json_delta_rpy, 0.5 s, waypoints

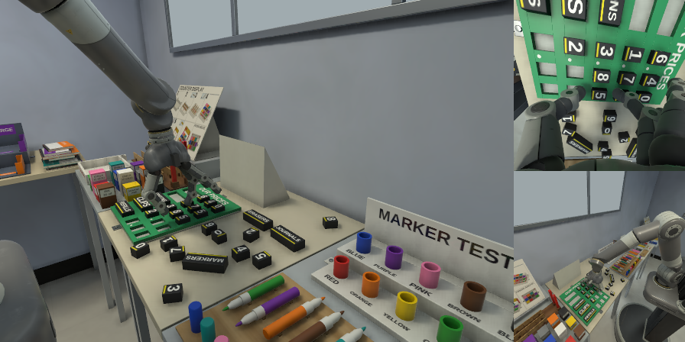R 505 279 914, 8 -1 -100, 100 -5 8, 47, tips 0 -37 176, 30 117 164, 0 34 179, -30 115 165. Base. Camera 152 -437 1253, 64 70 -32, 73 -68 -3

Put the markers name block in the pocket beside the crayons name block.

{"arm": {"position": {"x": -51.5, "y": -194.6, "z": 0.0}, "rotation": {"roll": -0.1, "pitch": 0.5, "yaw": 34.0}, "thumb": {"thumb_x": 0.0, "thumb_y": 0.2, "thumb_z": 0.0}, "index": {"index_x": 0.0, "index_y": 8.0, "index_z": -6.9}, "middle": {"middle_x": 0.0, "middle_y": 1.0, "middle_z": -0.1}, "ring": {"ring_x": 0.0, "ring_y": 9.2, "ring_z": -7.6}}}
